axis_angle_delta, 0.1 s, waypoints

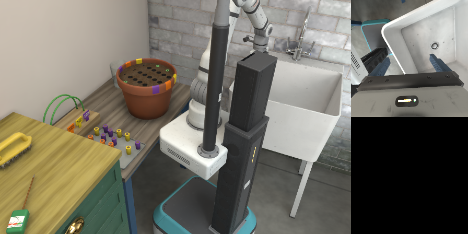R 56 -425 269, 0 0 -100, 0 -100 0, 110. Base. Camera -573 920 1046, 52 -60 -61, -75 -67 1

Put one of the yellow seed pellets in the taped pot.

position: 2.1 1.5 0.4; rotation: 0.12 -0.93 0.36 0.2; gripper: 10.0
base: -0.1 0.0 0.0
